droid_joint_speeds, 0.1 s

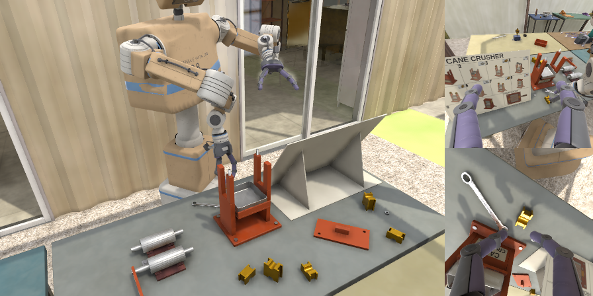R joints 79 3 -126 112 -73 -33 121, 283 -168 84, 24 -14 -96, 16 98 -10, 39, tips 0 -28 146, 0 27 147. L joints 52 43 -40 138 -66 -27 -161, 389 79 379, 50 -71 -50, -78 -62 11, 126, tips 0 75 146, 0 -74 147. Torso joints 636. Base. Camera 762 -1078 788, -42 77 -49, 89 46 -5

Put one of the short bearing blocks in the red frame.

[-0.17, 0.01, 0.15, -0.11, -0.07, -0.08, 0.89, 0.69, 0.000, 0.000, 0.000, 0.000, 0.000, 0.000, 0.00, 0.00, 0.00, 0.00, 0.00, 0.00, 0.00, 0.00, 0.000, 0.000, 0.000, 0.000, 0.000, 0.000, 0.000, 0.000, 0.000, 0.00]
